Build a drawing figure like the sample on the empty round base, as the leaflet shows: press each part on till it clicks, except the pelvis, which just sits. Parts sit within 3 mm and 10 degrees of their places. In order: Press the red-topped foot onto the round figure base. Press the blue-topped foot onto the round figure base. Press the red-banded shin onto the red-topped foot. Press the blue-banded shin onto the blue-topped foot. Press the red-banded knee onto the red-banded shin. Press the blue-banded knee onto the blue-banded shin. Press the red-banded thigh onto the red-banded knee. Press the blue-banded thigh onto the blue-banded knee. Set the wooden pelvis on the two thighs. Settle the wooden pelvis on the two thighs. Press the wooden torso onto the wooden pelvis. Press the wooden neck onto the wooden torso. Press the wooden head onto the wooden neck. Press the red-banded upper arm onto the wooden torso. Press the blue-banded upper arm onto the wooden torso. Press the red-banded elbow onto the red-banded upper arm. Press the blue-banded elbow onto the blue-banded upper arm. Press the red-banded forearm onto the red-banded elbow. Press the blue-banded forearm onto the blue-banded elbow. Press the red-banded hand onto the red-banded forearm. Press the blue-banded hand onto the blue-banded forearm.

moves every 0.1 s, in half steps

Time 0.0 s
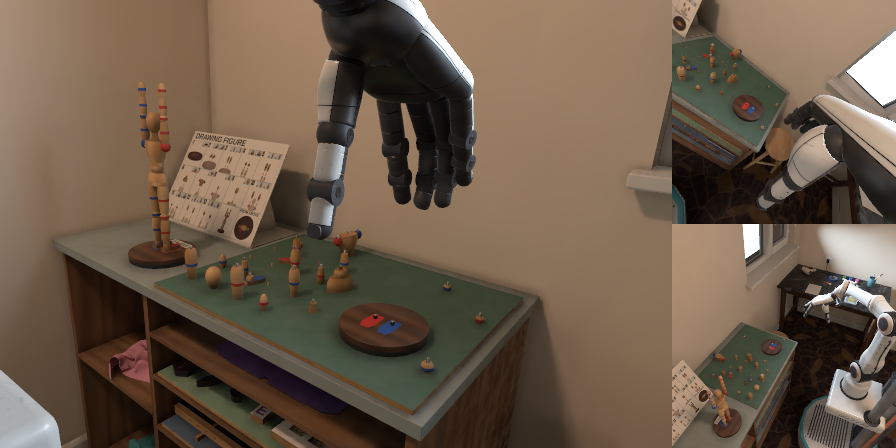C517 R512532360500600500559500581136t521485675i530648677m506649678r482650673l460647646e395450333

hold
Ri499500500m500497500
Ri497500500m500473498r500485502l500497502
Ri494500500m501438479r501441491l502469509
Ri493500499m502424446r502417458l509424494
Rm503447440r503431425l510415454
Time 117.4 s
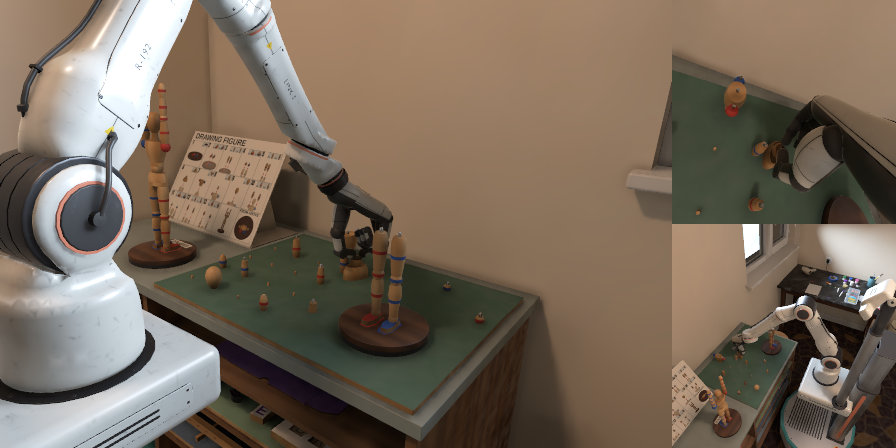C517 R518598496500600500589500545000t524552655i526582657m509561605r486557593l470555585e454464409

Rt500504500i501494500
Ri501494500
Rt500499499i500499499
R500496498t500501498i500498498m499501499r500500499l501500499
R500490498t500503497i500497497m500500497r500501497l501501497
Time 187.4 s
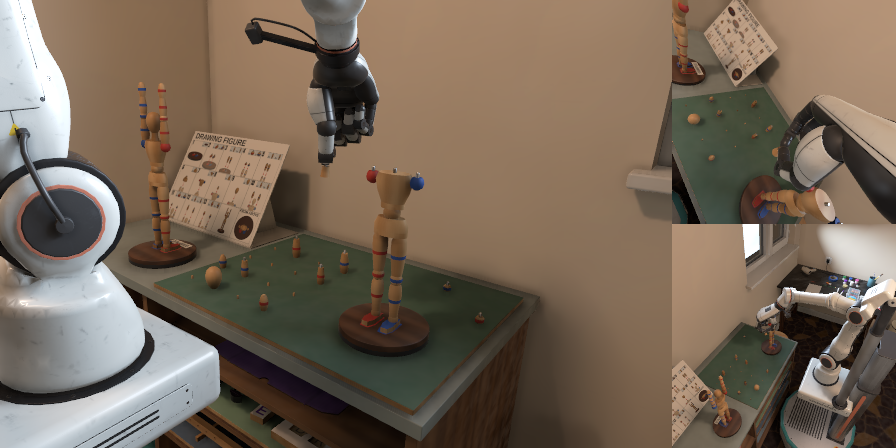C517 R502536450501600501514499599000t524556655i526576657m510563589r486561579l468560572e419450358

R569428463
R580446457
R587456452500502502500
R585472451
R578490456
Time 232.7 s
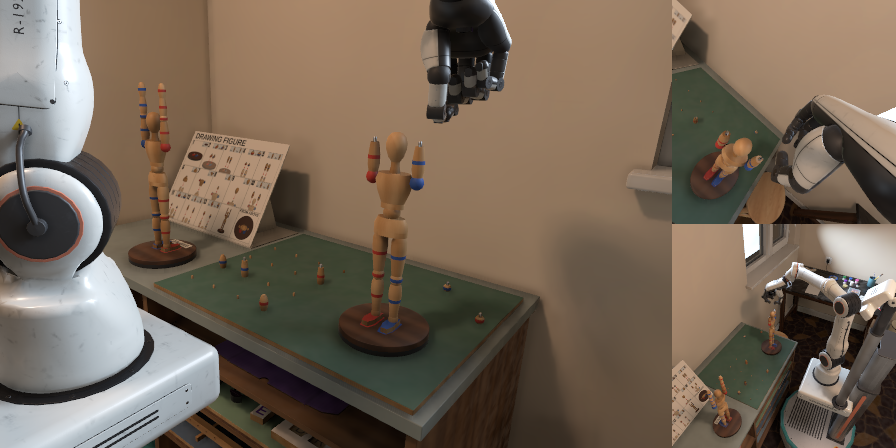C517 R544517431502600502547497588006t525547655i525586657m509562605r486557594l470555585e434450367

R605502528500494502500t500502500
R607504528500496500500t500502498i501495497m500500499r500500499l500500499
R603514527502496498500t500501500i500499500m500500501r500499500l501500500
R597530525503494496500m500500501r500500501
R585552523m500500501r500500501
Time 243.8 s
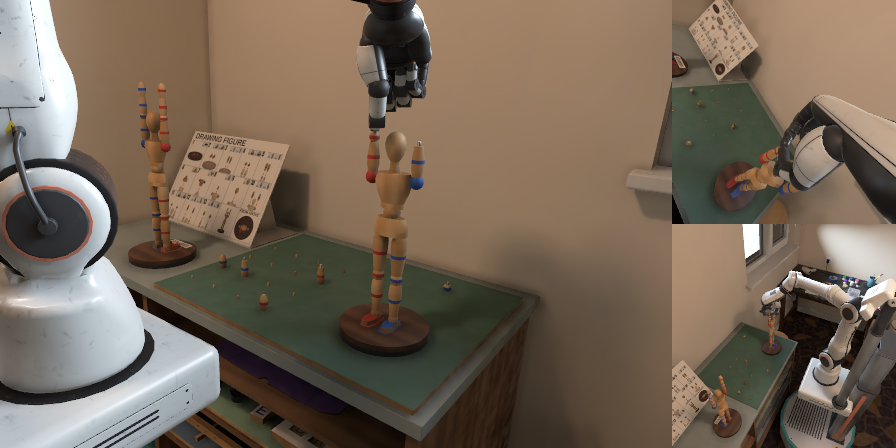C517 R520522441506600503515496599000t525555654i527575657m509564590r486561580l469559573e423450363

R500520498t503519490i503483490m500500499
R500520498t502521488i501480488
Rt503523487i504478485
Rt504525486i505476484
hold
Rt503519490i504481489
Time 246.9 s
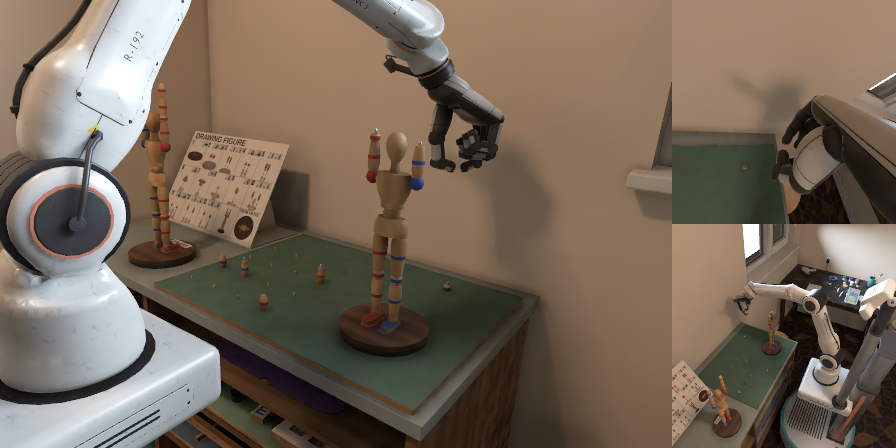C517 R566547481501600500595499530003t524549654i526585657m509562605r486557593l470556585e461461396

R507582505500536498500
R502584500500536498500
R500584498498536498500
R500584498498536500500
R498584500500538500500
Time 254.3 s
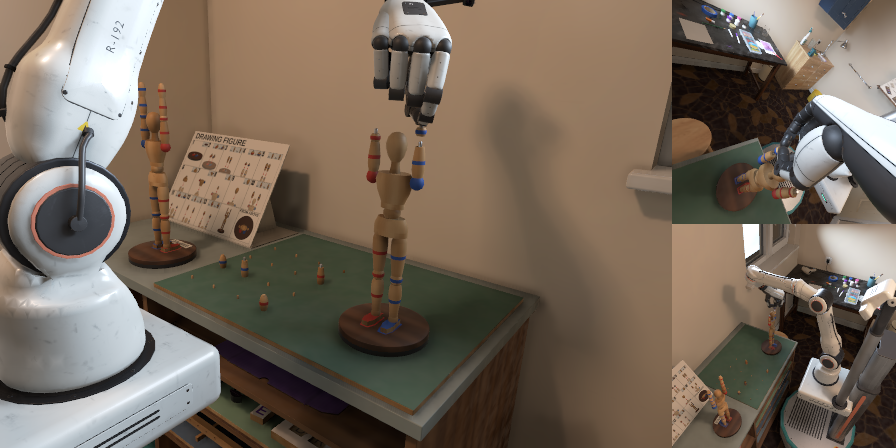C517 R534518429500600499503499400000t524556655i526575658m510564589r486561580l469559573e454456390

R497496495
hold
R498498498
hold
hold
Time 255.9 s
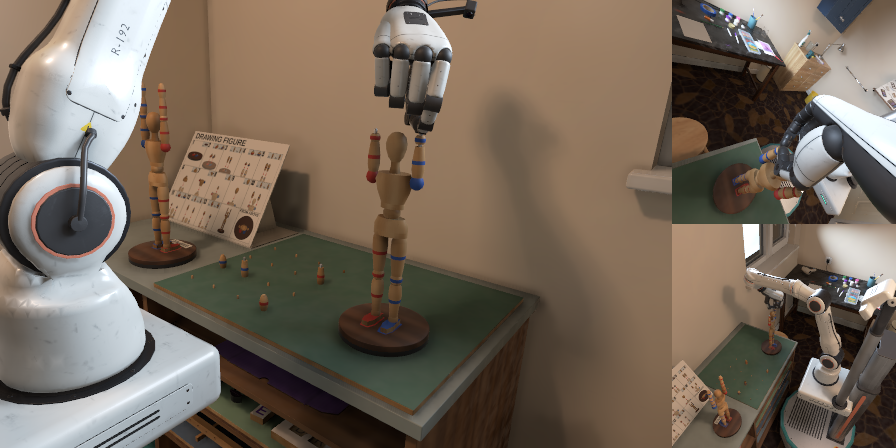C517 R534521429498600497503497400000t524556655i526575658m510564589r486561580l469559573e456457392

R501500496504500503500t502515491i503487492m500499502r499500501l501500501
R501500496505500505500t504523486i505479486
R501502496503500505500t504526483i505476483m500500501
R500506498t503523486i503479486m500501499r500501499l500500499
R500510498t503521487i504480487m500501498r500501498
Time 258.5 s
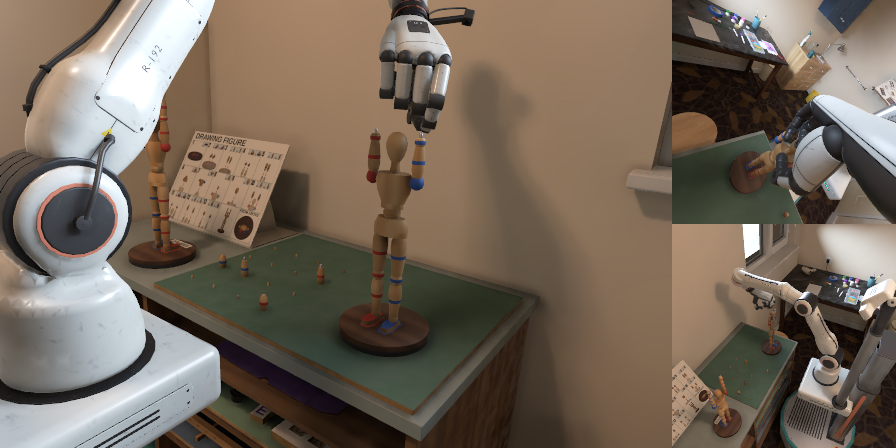C517 R539524448498600496503497400012t524544655i525591657m509563602r486557591l470556582e465467406

R510568575r500500503l500499502
R506570574504498499500m500499502
R496574572l501499501
R486576569
R475578563504498499500
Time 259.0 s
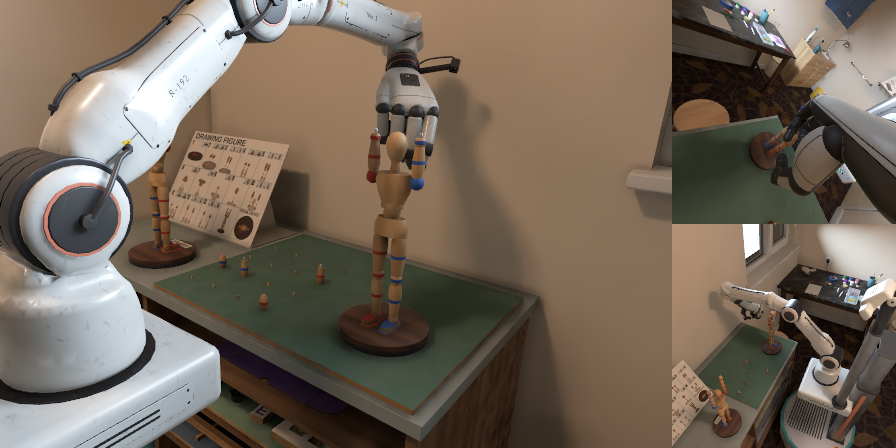C517 R539545468498600497504497400011t524544655i525591657m509561605r486557594l470555585e471481420

R464578555
R452580547
R441578537502498498500
R433572527504498499500
R427570522504498499500
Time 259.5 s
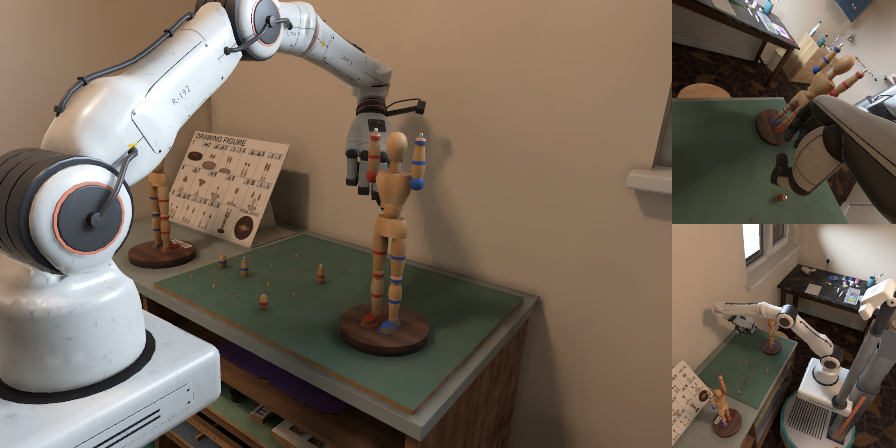C517 R526567480499600498506498400011t524544655i525591657m509561605r486557594l470555585e466485427

R424568518
R423566513
R421566511504498501500
R421568511
R432566509
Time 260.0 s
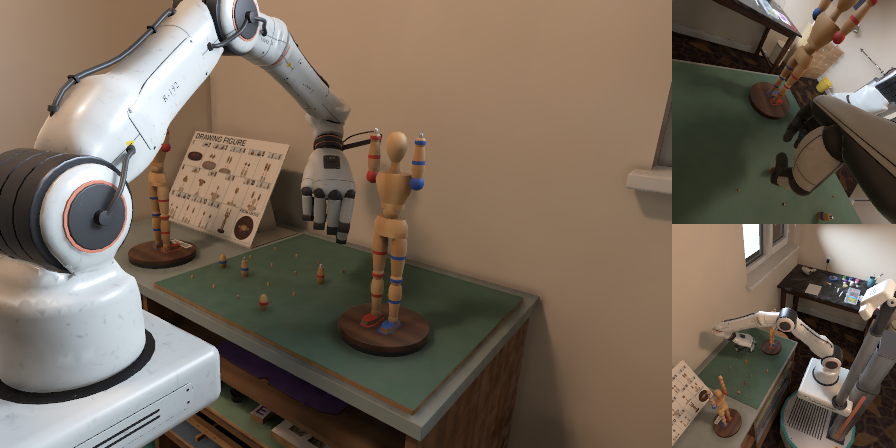C517 R505586485501600499507499400011t524544655i525591657m509561605r486557594l470555585e458483430

R446566507
R471556503
R490542500
R501522496
R503504496
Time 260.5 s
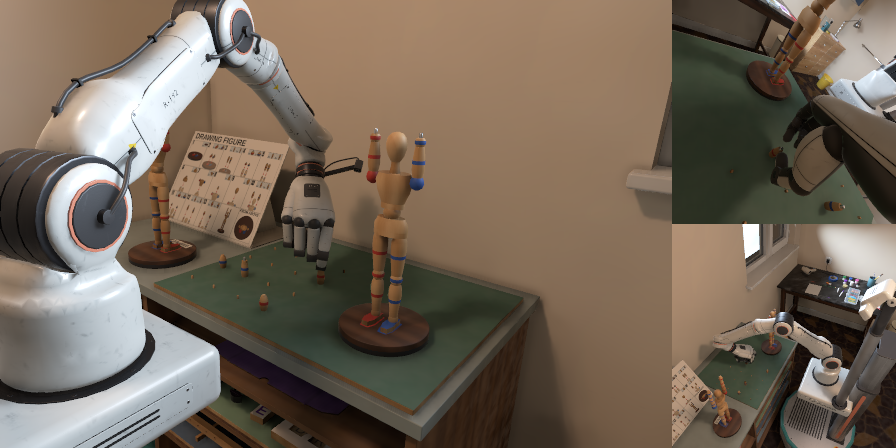C517 R497600486500600499507499400011t524544655i525591657m509561605r486557594l470555585e456488434

hold
R500498498
hold
R500498498
hold
R502498498
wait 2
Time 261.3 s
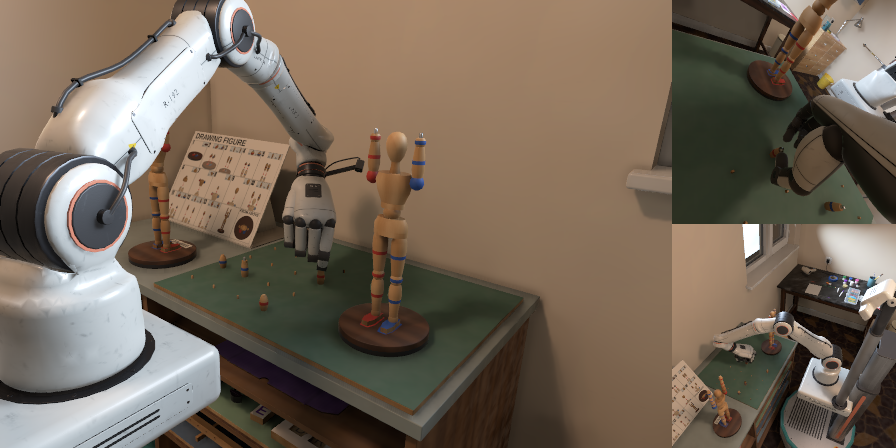C517 R497600487500600500507500400011t524544655i525591657m509561605r486557594l470555585e456487434

R500498498
hold
R500506498
R498522498
R498530498
R499530496
R501518496502500498500
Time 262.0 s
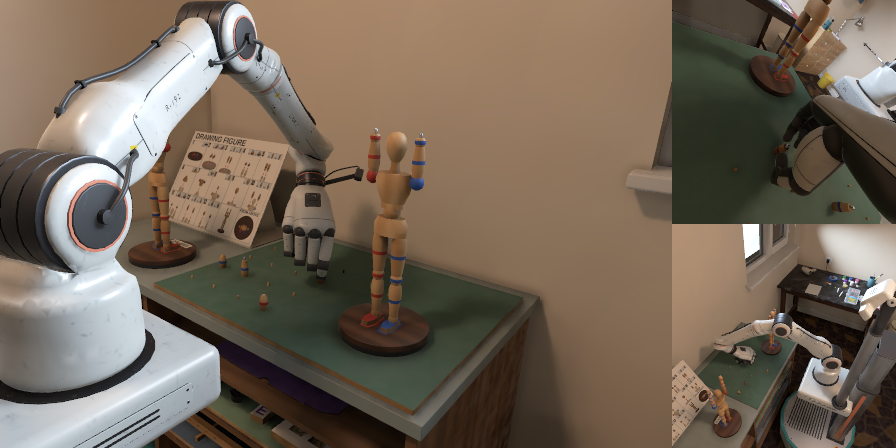C517 R497606486500600500507500400011t524544655i525591657m509561605r486557594l470555585e457490436

R500506498
hold
hold
Rt500505500i500494500
hold
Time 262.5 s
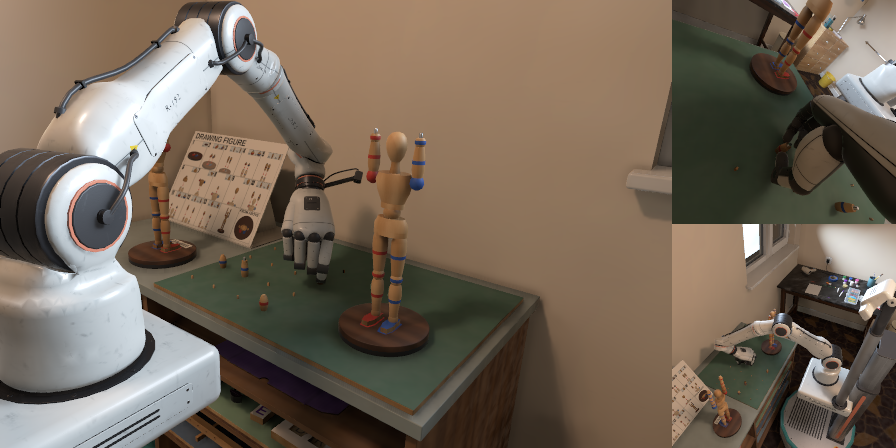C517 R497607487501600501507500400007t524546655i525588657m509561605r486557594l470555585e457490436

Ri500494500
Rt500502500i501494499
Rt500502500i501494499
Rt500503500i501494500
Rt500500499i500499499
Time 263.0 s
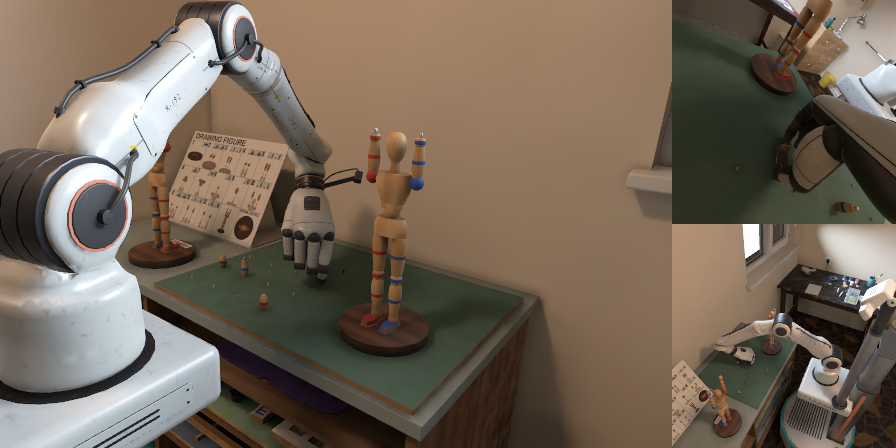C517 R497607486501600501507500400001t524549655i526581658m509561605r486557594l470555585e457490436

Rt501502498i501497498m500501498r500500497l500500498
Rt501506497i501494496m500500495r500500496l501500496
Rt501506497r500500496l501501496
R500496498t501507497i501493497m500500495r500500496l501501496
R500490498m500500496r500500496l501501496
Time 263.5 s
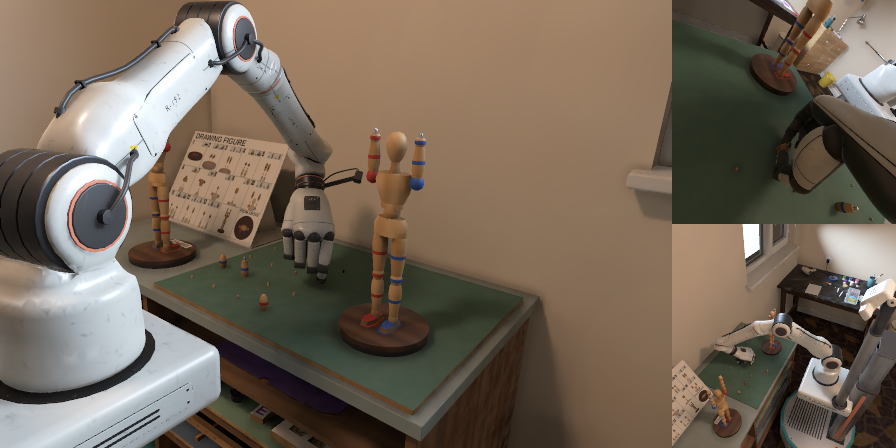C517 R497606486501600500507500400000t524550654i526581656m509562599r486557588l470556579e457490436

R500480498m500500496r500501496
R500472498m500500496r500501496l500501497
R500470498m500500496r500501496l500501497
R501470496m500500496r500501496l500501497
R500476498m500501496l500501497
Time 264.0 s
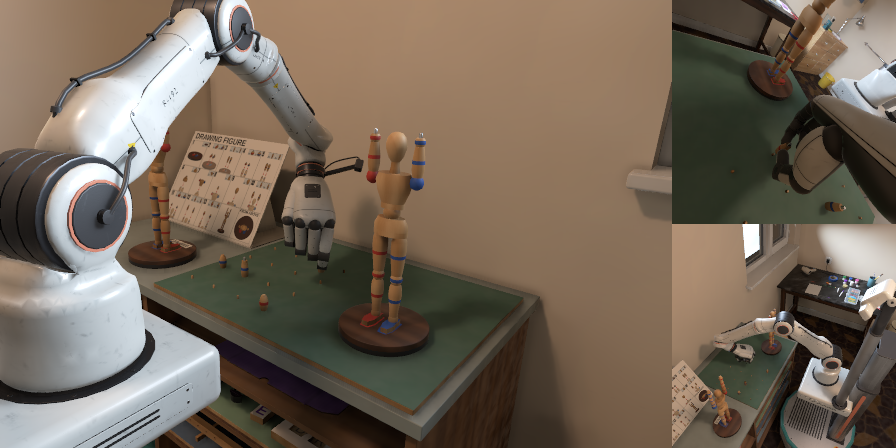C517 R497599486501600501507501400000t524550654i526581657m509562592r486558582l470558574e456487434

Rr499502498
hold
Rm500501499r499502498l500501499
hold
R499486496500498500500
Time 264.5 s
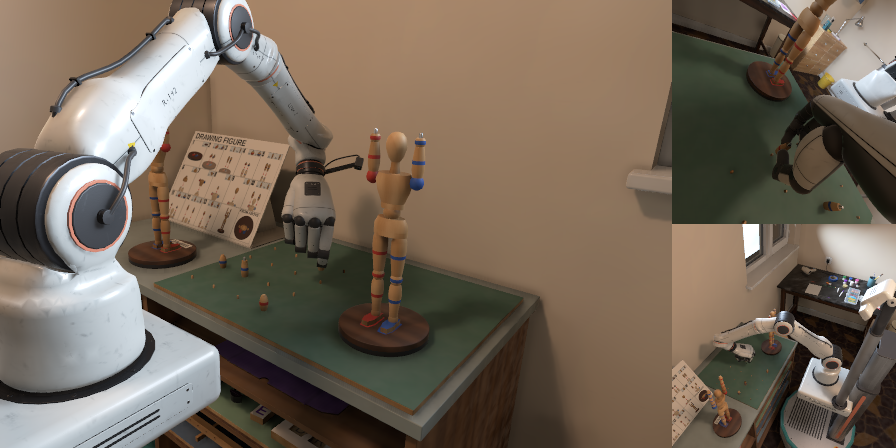C517 R497599486501600500507500400001t524550654i526581657m509564590r485560579l469560572e456486433

R499466492
R497442481
R496424463498498500500
R492416450498496500500
R490414441498496500500
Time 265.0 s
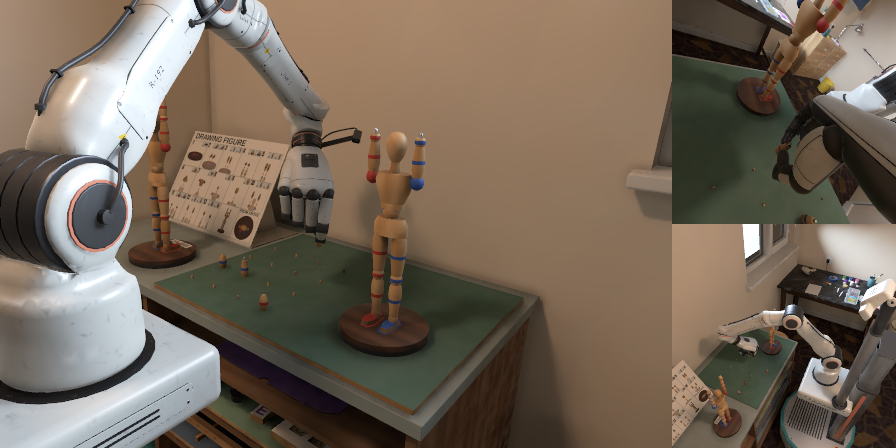C517 R495581478501600501510501401001t524550654i526581657m509564589r485561579l469560572e452475424

R491414436
R493414436496496499500
R498412439496496499500
R502410441496498499500
R510410443496498499500
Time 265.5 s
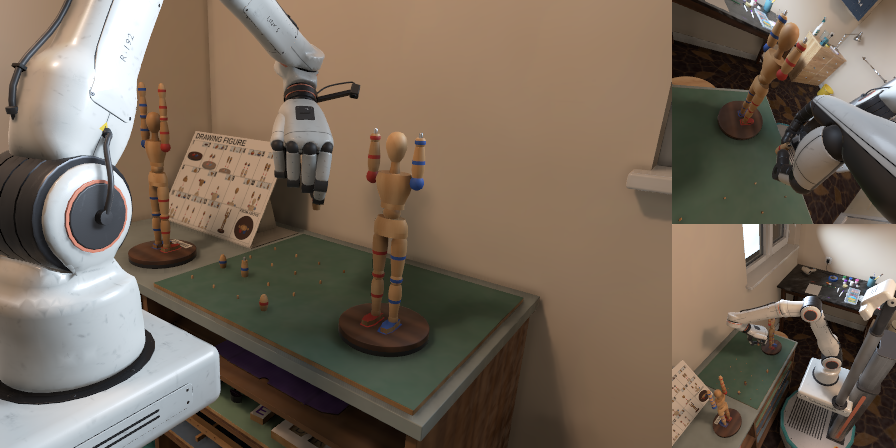C517 R495556462502600501514501401001t524550654i526581657m509564589r485561579l469560572e446460405

R519410446496496499500
R527410450
R534410455494498499500
R541412460494496499500
R546414465496496499500
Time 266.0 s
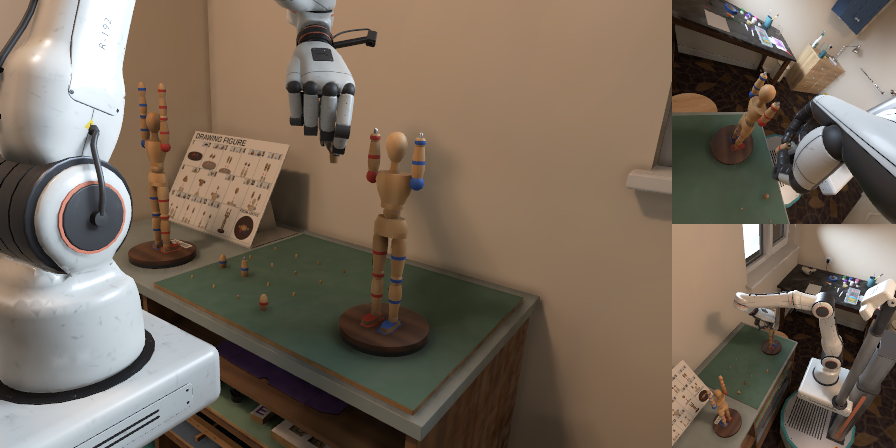C517 R503532449502600499518499402001t524550654i526581657m509564589r485561579l469560572e443454392

R552414466
R554414467496496497500
R554424469
R550442470496498499500
R538474478498498500500
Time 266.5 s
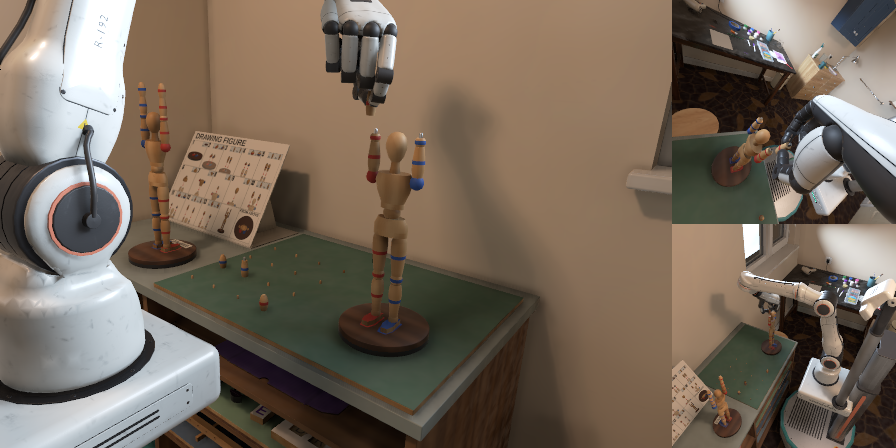C517 R517512441502600498520498402001t524550654i526581657m509564589r485561579l469560572e445454388

R518510489
R505524497
R500514498
hold
hold
hold
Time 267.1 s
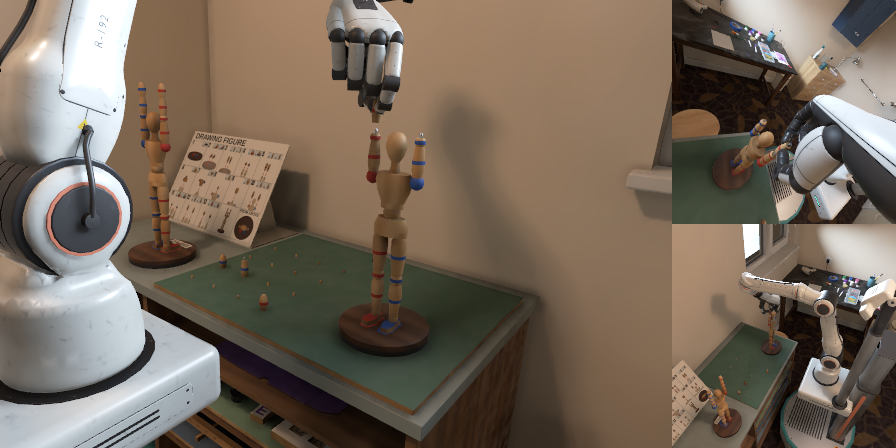C517 R518516440503600498521497402001t524550654i526581657m509564589r485561579l469560572e445454388

R500502500
R500506500
R500506500
R498504498
R498504498
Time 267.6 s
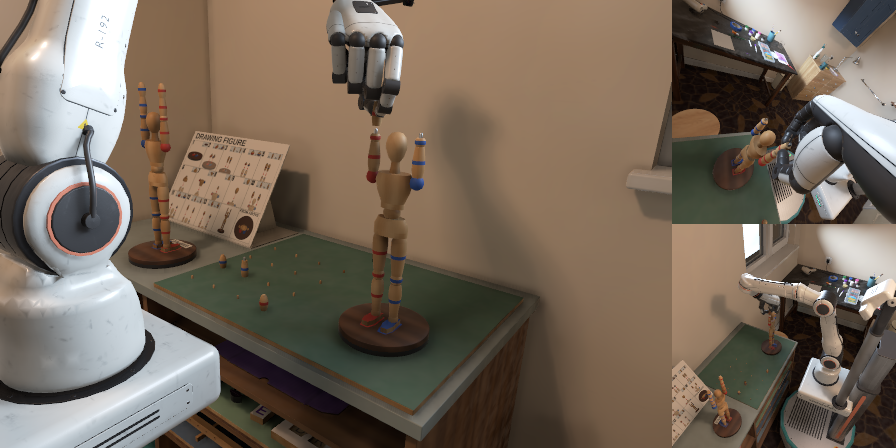C517 R518517440503600498521497402001t524550654i526581657m509564589r485561579l469560572e445454389

R500506498
R500508498
R498508498
hold
hold
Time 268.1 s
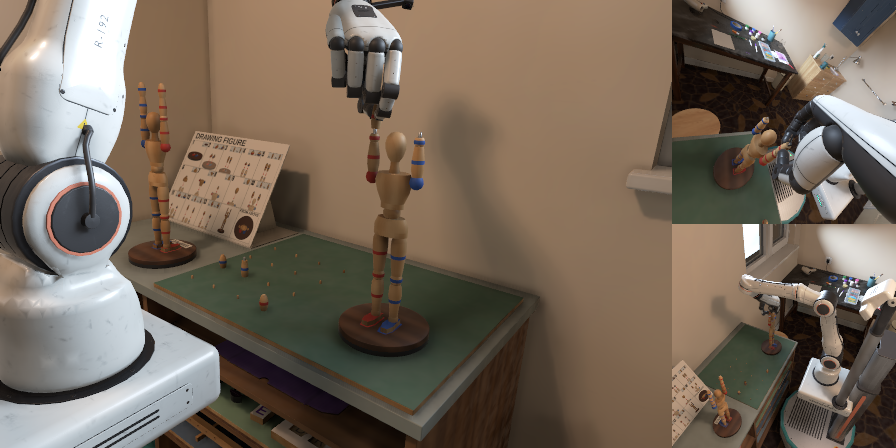C517 R518518440503600498521497402001t524550654i526580656m509564589r485561579l469560572e445454388

R500504498
R500504498500500502500t502506498
hold
hold
R500496498
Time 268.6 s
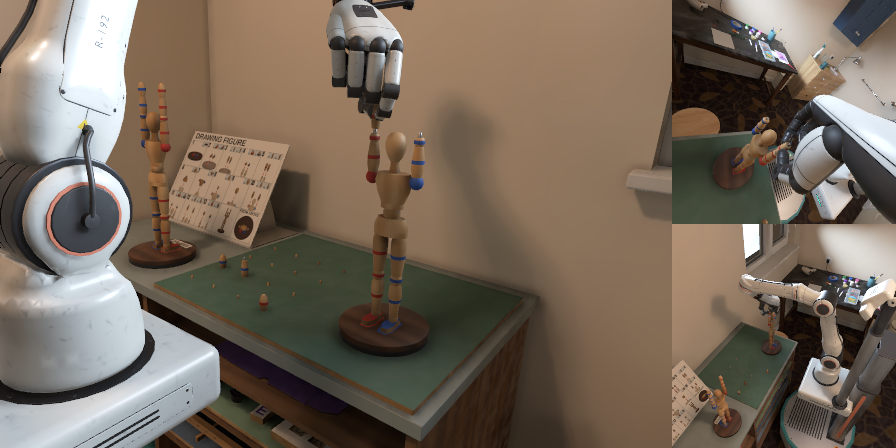C517 R518518440502600498521498402001t525550654i526580656m509564589r485561579l469560572e446454389

R500488498
R500488498
R498494498
hold
hold
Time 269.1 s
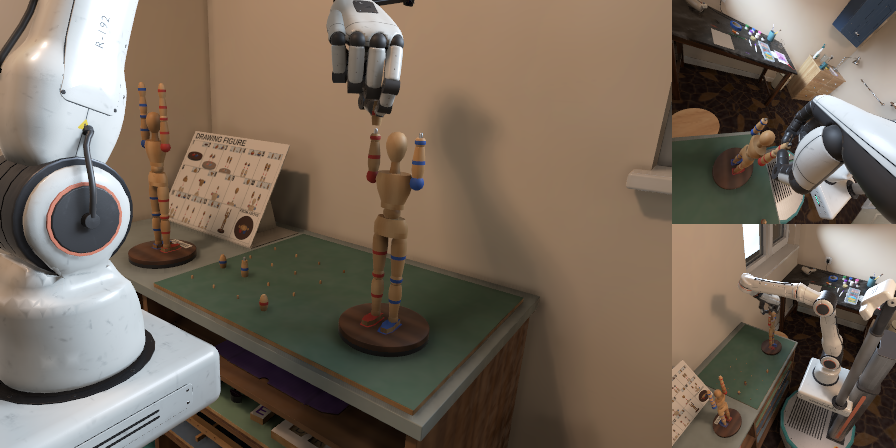C517 R518517440502600498521497402001t525550654i526580656m509564589r485561579l469560572e446454389

hold
R490488500
R477482502
R461512506
R446552509
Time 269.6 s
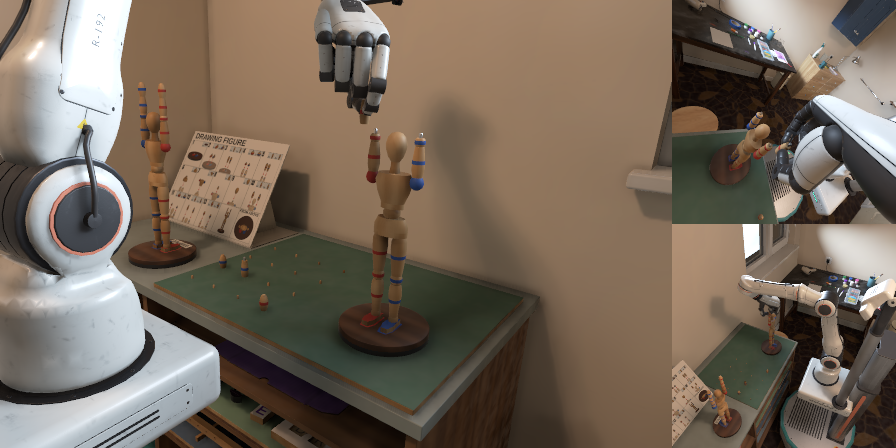C517 R514516441502600498521498402001t525550654i526580656m509564589r485561579l469560572e444453388

R441572512
R441576514
R448582522
R458582531
R473584542
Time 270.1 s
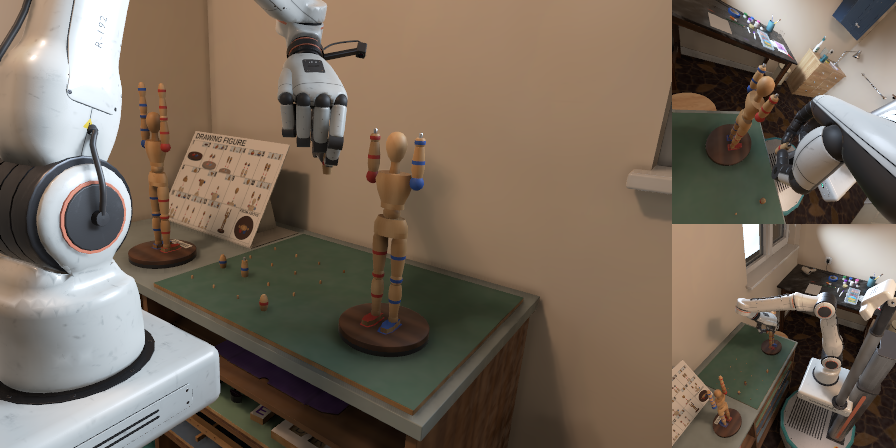C517 R498541449503600497521496402001t525550654i526580656m509564589r485561579l469560572e441454390

R486582548
R499582553
R511578557
R513582553
R513586545
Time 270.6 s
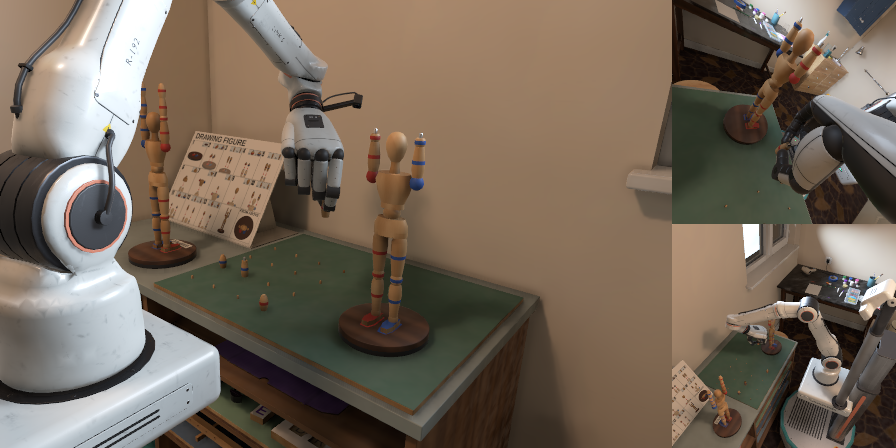C517 R499565464502600496520496402001t525550654i526580656m509564589r485561579l469560572e448462408

R512590535
R510594526
R508596515
R505596507
R504590503
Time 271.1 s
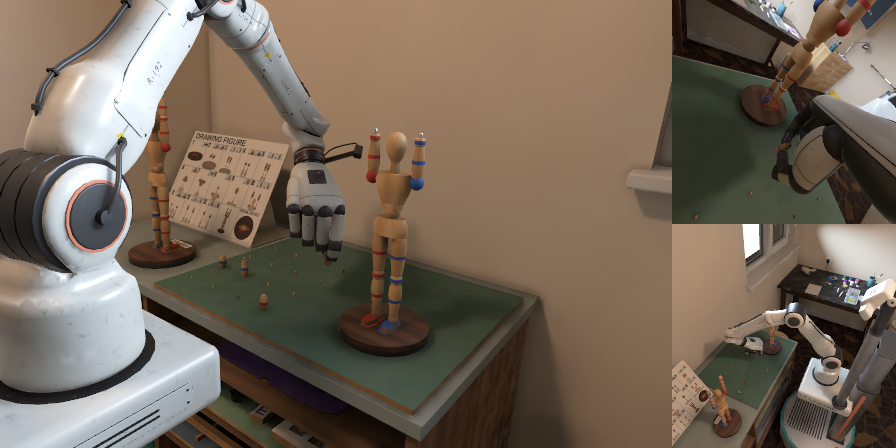C517 R501592469502600496520496402001t525550654i526580656m509564589r485561579l469560572e453473421

R502580498
R502562498
R502540498
R502518498
hold
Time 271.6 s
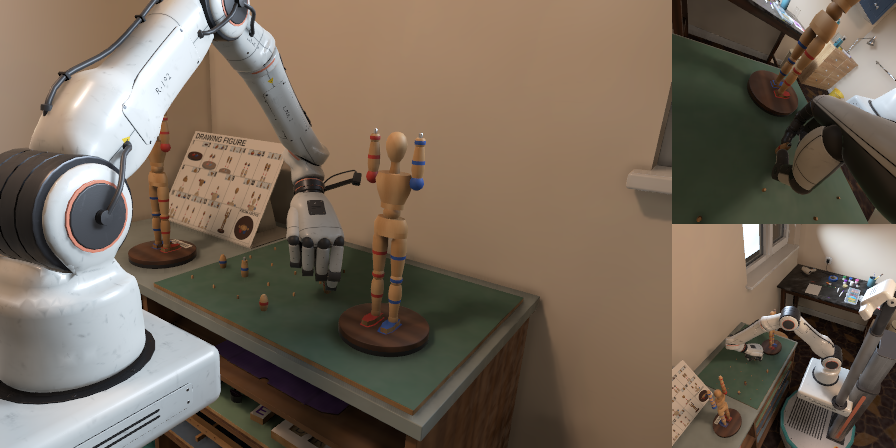C517 R501604470502600497521497402001t525550654i526580656m509564589r485561579l469560572e455479427

hold
hold
R501506496
R499512496
R499512496
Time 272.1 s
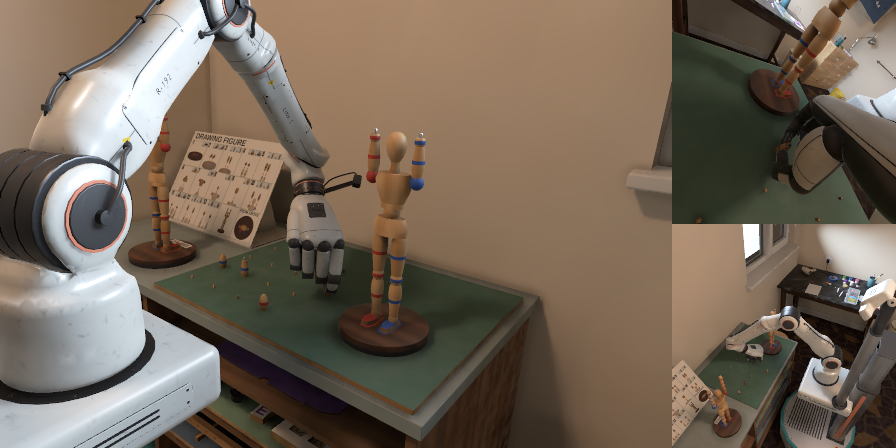C517 R501606469502600498521497402001t525550654i526580656m509564589r485561579l469560572e456479427

R498510498t501505498i501495497
R498506498t500502499i500498499
Rt500499500i500501500
Rt500498500i500501500
Rt500498500i500502500
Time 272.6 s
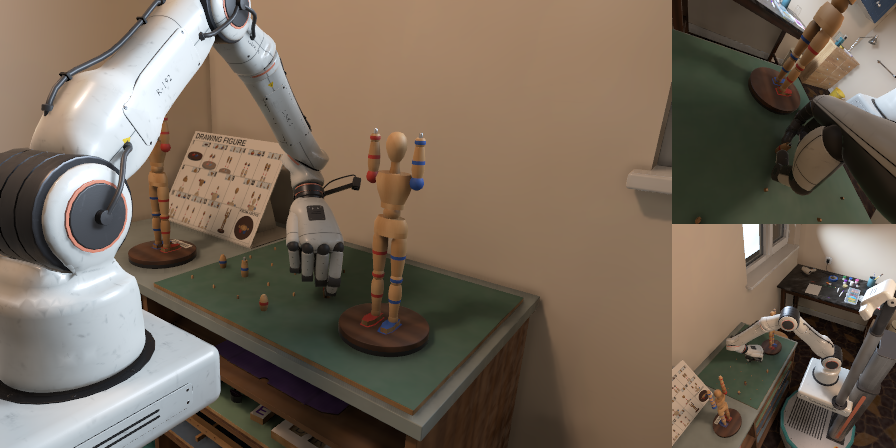C517 R501607469502600498521497402003t525548654i526582656m509564589r485561579l469560572e456480428

Rt500497500i500502500
Rt500495500i499507500m500499502r500499502l500499502
Rt500496500m500499508r501496504
Rt500499501m500499508r500498508l501497507
Rm500500509r500499506l501499504
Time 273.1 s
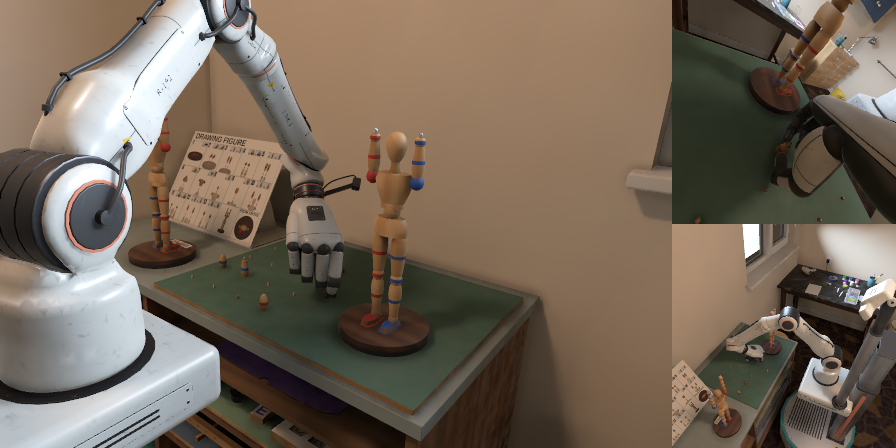C517 R501607469502600498521497402011t525544654i525589656m509562597r486558586l469557577e456480428

Rm500500508r500500504l501498507
R500488498r500500503l501499506
R500476498r500500503
R500464498m500500502r500500503
R500458498r500500503l501500501
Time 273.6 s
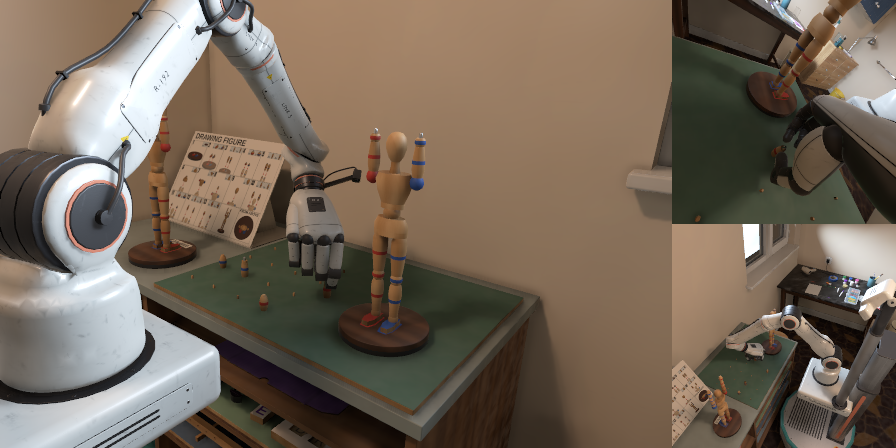C517 R501601469502600498521498402010t525544655i525589656m509562605r486557591l470556584e455477426

R500460498r500500503
R500468498
R500482498
hold
R500498498
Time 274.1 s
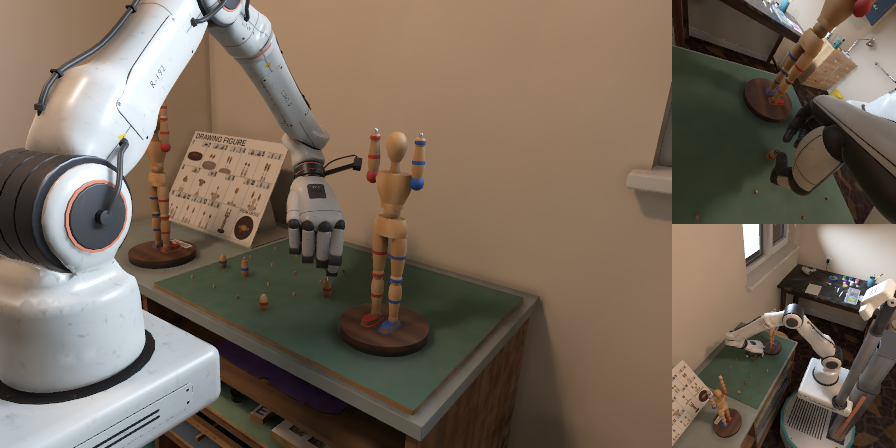C517 R501596469502600498521497402010t525544655i525589656m509562605r486557593l470556584e454475423

hold
R500500498t500499500i500501500
R500512498502496500500
R502524498506494503500
R500518498
hold
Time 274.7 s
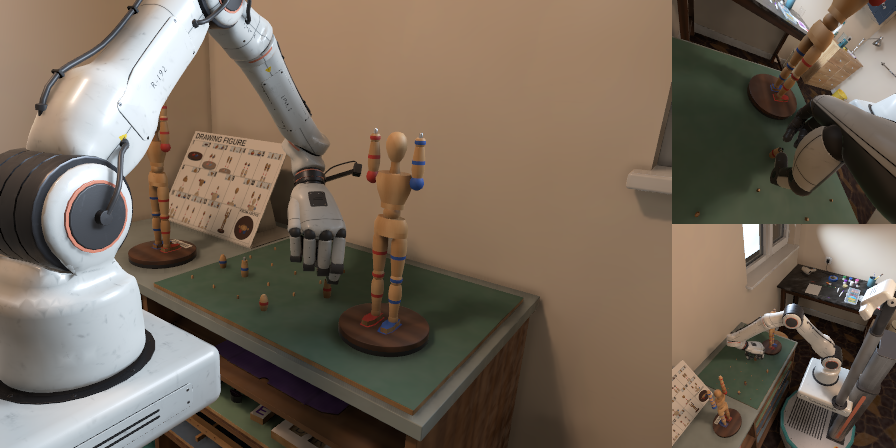C517 R501600469501600500523500403012t525543655i525590657m509562605r486557593l470556584e454475424

hold
hold
R500514498
R500530498
R500534498
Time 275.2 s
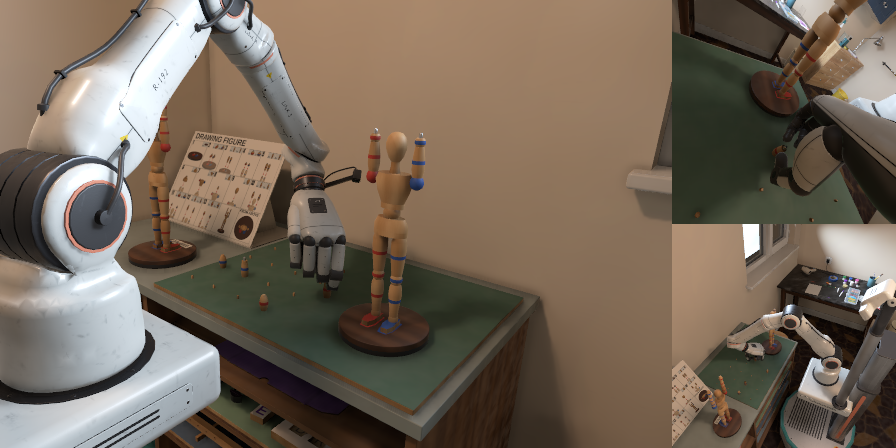C517 R501604469501600500523500403012t525543655i525590657m509562605r486557593l470556584e455477425

R500526498
R498512498
hold
R500498498
Rt500503500i500497500
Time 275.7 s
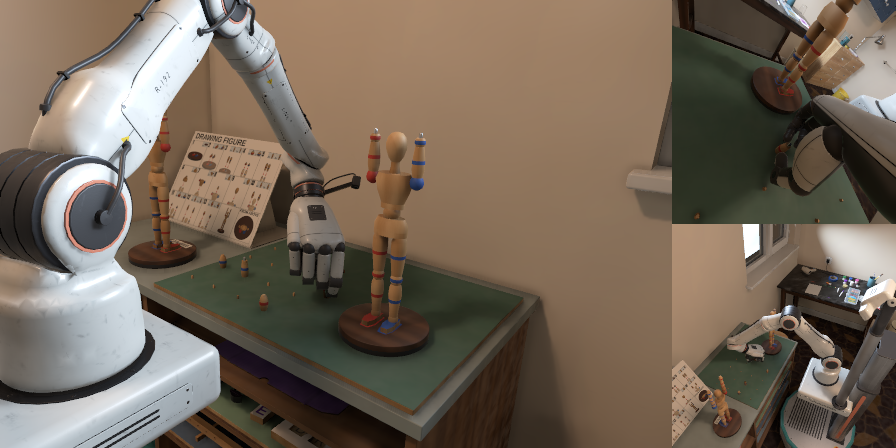C517 R501607469501600500523500403012t525543655i525590656m509562605r486557593l470556584e455478426

Rt500505500i500495500
Rt500505500i500495500
Ri500495500
Rt500502500i501495500
Rt500502500i501495500
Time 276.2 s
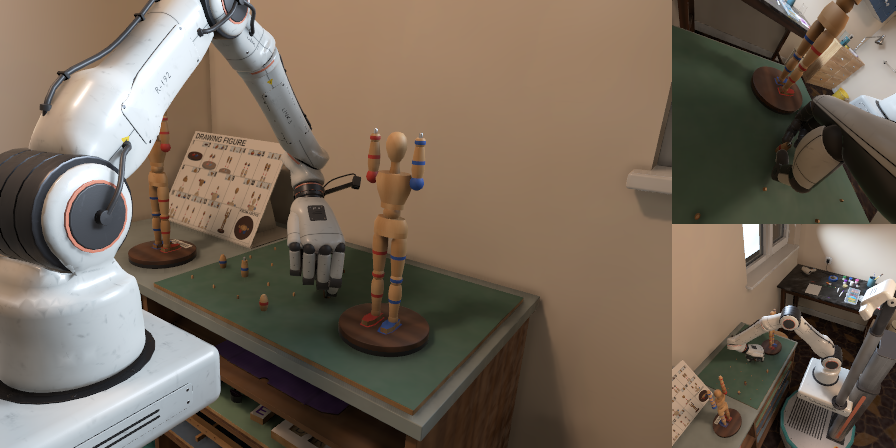C517 R501607469501600500523500403003t525549655i525584657m509562605r486557593l470556584e456478426

Rt500503500i501495500
Rt500501499i500498499m500500499
Rt500504497i500496497m500500496r500500496l500500497
Rt501506496i501494496m500499495l501500496
R500498498m500500495r500500496
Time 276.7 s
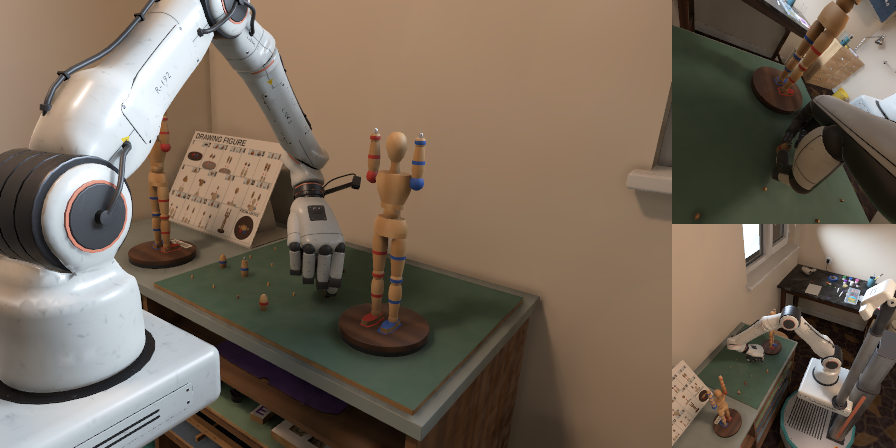C517 R501607469501600500523500403000t525550654i526581656m509562601r486557590l470556581e456478426

R500492498t501508497i501493497m500500495r500500496l501501496
R500484498m500500496r500500496
R500476498m500500496r500501496l500501497
R498472498t501507497m500500496r500501496l500501497
R498470498m500500496r499501496l500501497
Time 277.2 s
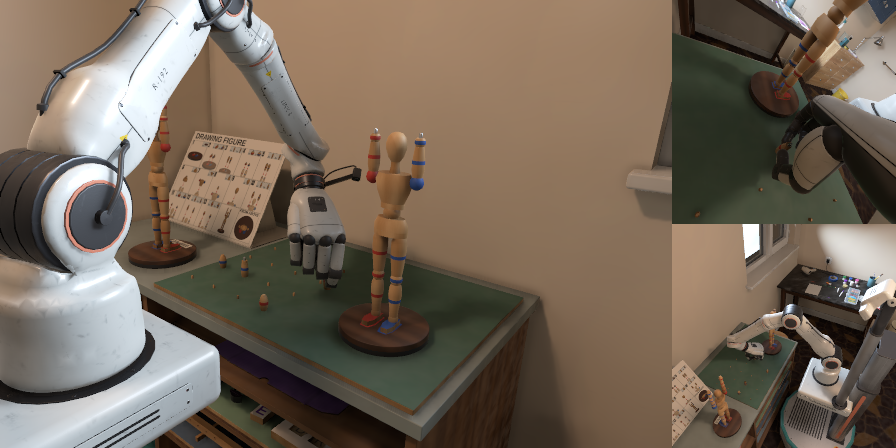C517 R501602469501600500523500403000t525550654i526581656m509562595r486558584l470557576e455476424

R500472498m500500496r499501496l500501497
R500484498
R500494498m500501497r500502498l500501498
hold
hold
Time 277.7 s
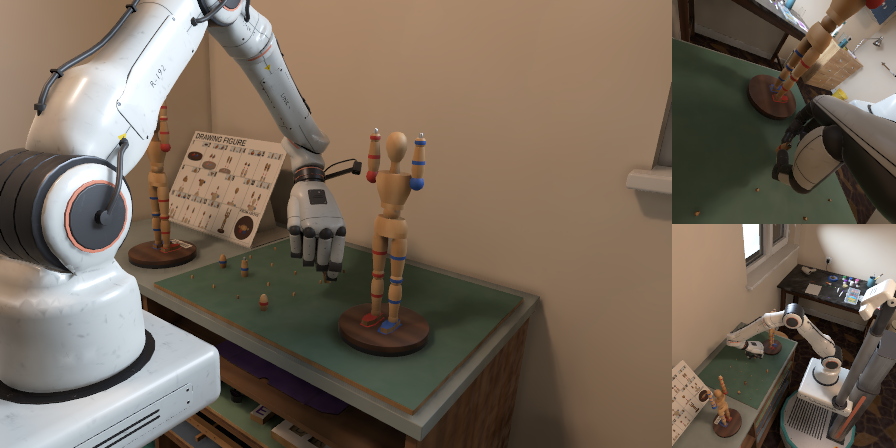C517 R501599469501600500523500403001t525550654i526581656m509563589r486560580l469559573e454475423

R500478498m500501499r499502499
R500452498
R500428498
R500414498
R500402498498502500500
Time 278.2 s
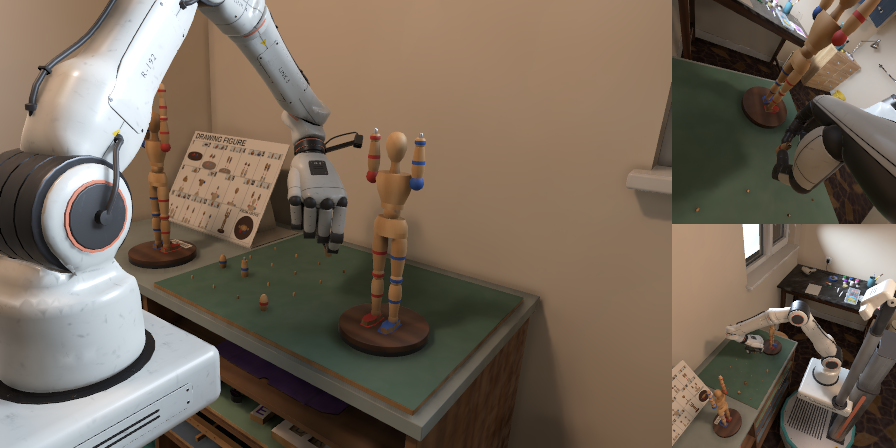C517 R501582469501600501523500403001t525550654i526581656m509564589r485561580l469559572e452469417

R500398498
R500396500
R500396500498502500500
R501398496496502499500
R503398492
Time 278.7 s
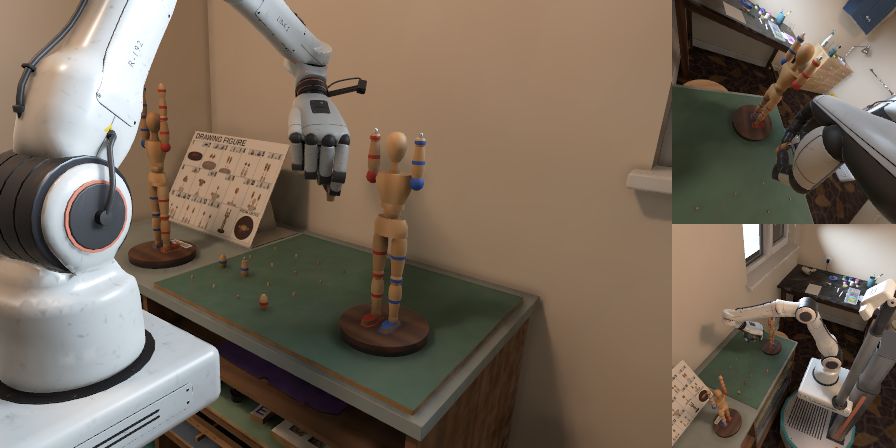C517 R501556469501600500522499402001t525550654i526581656m509564589r485561580l469559572e448463409

R509400485
R514402476498502500500
R520408465
R526412456496502499500
R534420445
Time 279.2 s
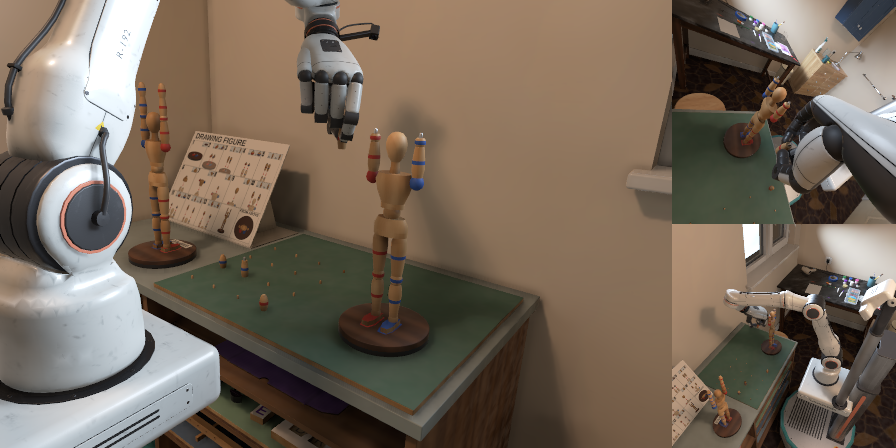C517 R506528460502600499521498402001t525550654i526581656m509564589r485561580l469559572e447458401

R539426438
R542434432
R542440430496502499500
R537456435
R532478444
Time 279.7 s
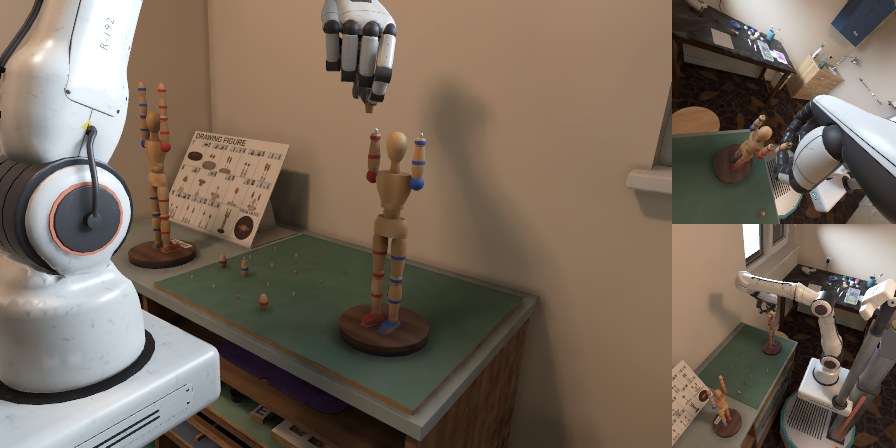C517 R516513444501600498520498402001t525550654i526581656m509564589r485561580l469559572e446455391

R520508467
R508526487
R500522498
hold
hold
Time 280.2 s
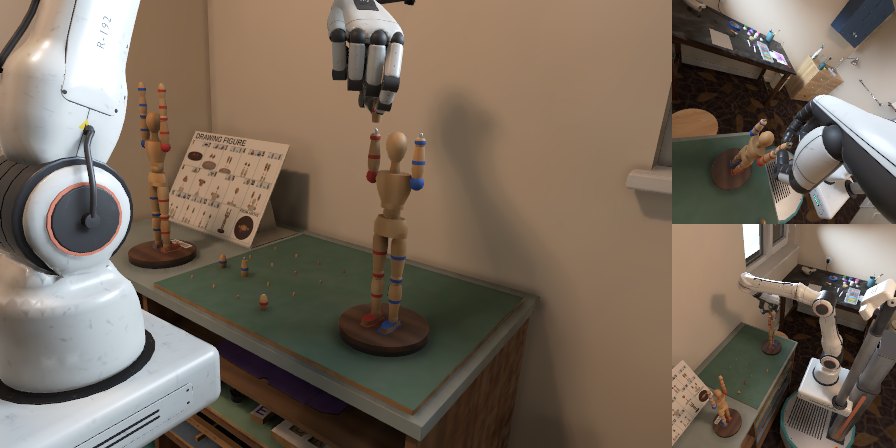C517 R518516440502600497520497402001t525550654i526581656m509564589r485561580l469559572e446454389

hold
R501504496502500500500
R499508496504500501500
R499506496504500501500
R498504498
